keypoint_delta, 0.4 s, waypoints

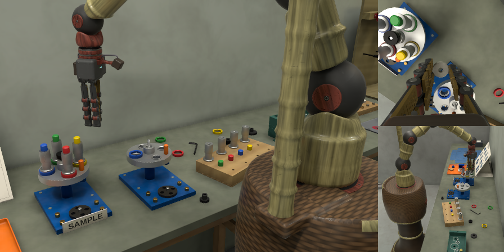R -270 399 1053, -1 100 0, 17 0 99, 28. Base. Camera 618, 0 37 93, 100 -1 0

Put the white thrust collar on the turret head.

R638523511501501527506501469 B500500500
